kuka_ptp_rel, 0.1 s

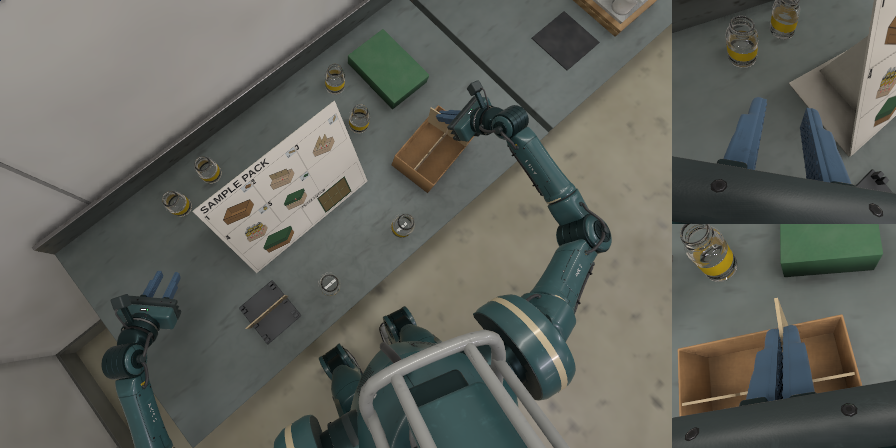R joints 28 64 -21 85 -102 56 -19, 567 -457 151, 65 21 -73, 33 -94 3, 2. L joints 14 61 -3 105 -96 57 -22, 526 348 207, 66 -46 -59, -57 -82 1, 30. Torso joints 459. Base. Camera 270 49 1121, 18 -11 -98, -50 -87 0

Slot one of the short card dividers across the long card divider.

R: PTP_REL {A1 -0.01, A2 -0.25, A3 -0.15, A4 -0.26, A5 -0.14, A6 -0.20, A7 -0.16}
R: GRIP(0.0)
